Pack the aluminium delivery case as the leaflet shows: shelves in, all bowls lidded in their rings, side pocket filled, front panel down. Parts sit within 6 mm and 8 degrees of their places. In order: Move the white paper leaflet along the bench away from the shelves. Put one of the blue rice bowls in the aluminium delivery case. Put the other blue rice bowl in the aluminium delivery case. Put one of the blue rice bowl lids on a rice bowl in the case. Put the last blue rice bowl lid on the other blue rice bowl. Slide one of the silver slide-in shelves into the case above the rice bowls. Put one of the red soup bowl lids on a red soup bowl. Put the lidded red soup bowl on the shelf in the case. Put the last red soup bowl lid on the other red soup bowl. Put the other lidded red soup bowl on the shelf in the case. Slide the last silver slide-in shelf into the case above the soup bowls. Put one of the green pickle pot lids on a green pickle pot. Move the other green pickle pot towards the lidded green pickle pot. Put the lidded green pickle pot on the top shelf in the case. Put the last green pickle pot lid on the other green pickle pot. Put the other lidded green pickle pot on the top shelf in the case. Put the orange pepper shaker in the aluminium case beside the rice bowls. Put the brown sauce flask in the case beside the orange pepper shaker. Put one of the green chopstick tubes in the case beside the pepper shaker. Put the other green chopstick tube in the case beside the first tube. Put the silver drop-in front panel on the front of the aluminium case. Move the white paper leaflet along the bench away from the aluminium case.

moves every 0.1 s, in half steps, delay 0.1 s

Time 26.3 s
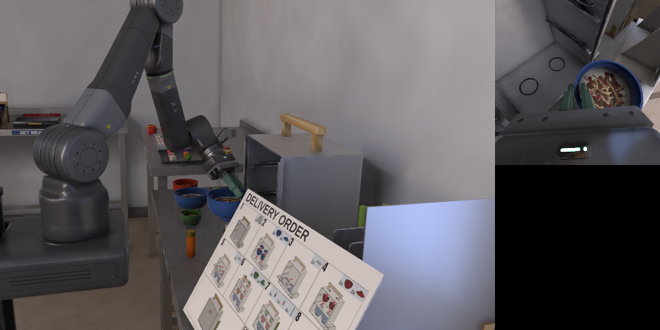C514 R499592539560570461455488411011e441466539

R520504493500474500500
R520508497497474501500
R518514503497472501500
R519516507498472499500
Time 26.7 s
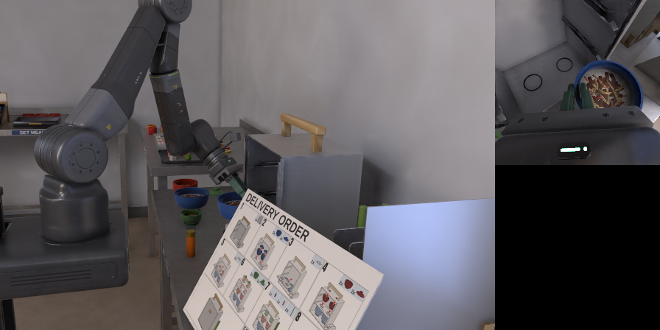C514 R504594538566570473474488404011e447466534

R517522513500472500500
R513526516500474500500
R508528518498476499500
R504524517498480499500
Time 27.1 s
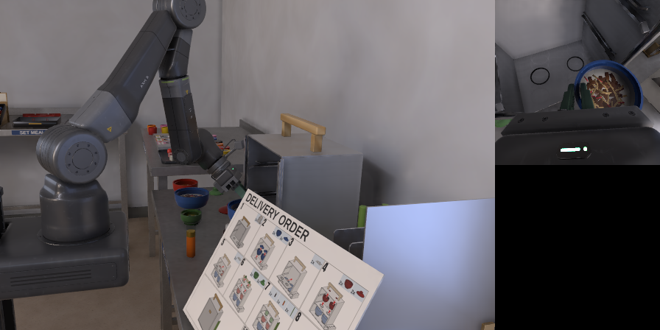C514 R507600542570570488494489401011e456469531

R503512510
hold
hold
hold
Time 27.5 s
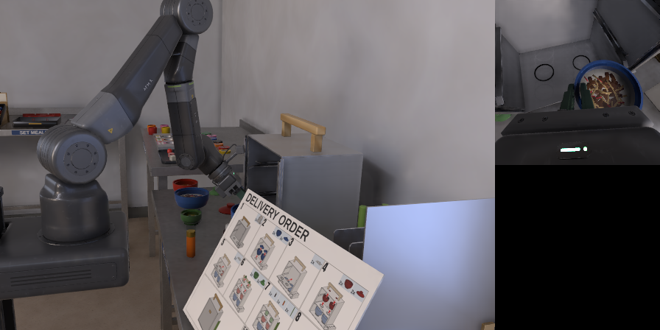C514 R508603544571570492500489401011e461472531

hold
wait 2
R515502501
R533508504498498499500
R545512506
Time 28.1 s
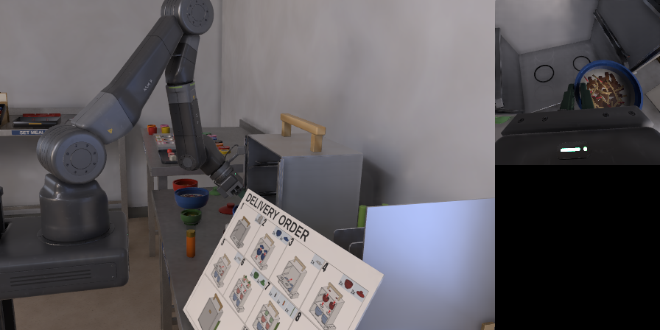C514 R511603544571570492501488401011e461473531

R548512510497500501500
R550512510
R550512510
R548514508
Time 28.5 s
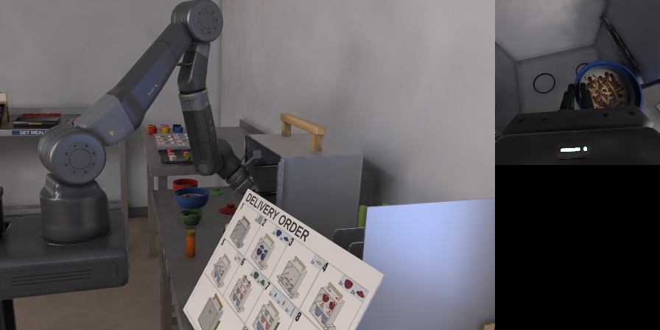C514 R522607547570571492501488401011e467477530

R551514506
R549516506
R549516506
R550518504
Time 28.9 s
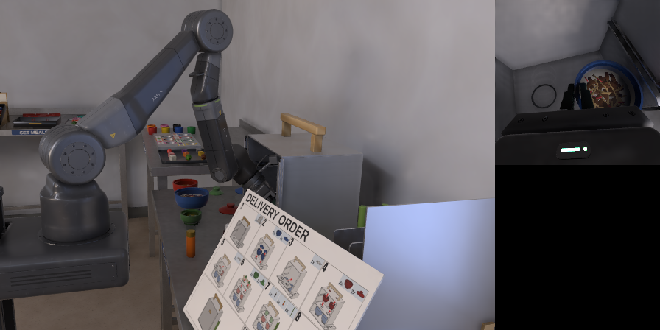C514 R533611549570571492501488401011e473483530

R547518505
R542514503
R533512502
R517512500
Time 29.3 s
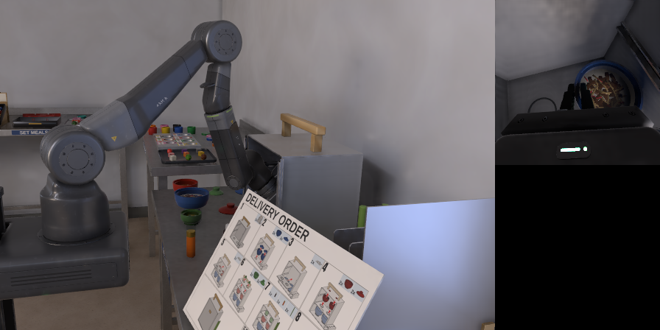C514 R544615550570571492501488401011e479489530

R503514499
R496512499
R498510499
R498506499
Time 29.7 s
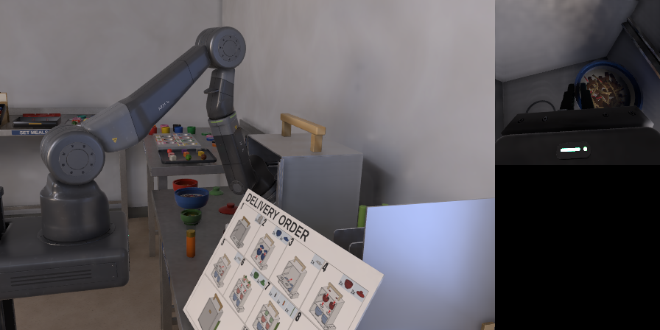C514 R545619550570570492501488401011e481492530

hold
hold
R499498497501500498512
hold
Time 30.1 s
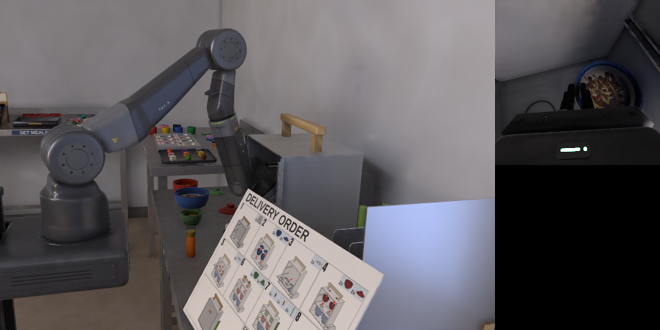C514 R545620550571570492501488401011e482493531

hold
hold
hold
hold
R497480501
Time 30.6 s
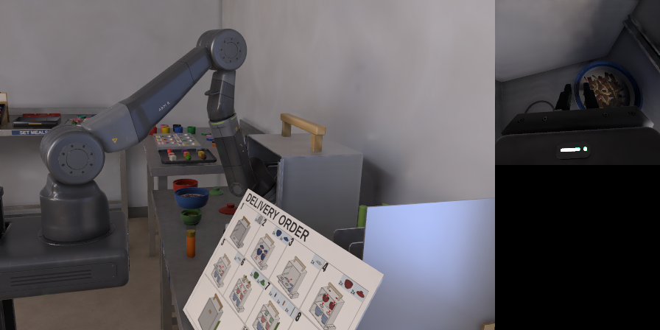C514 R545620550571570492501488401023e482494531

R495464502
R476460502
R455466500
R433478496
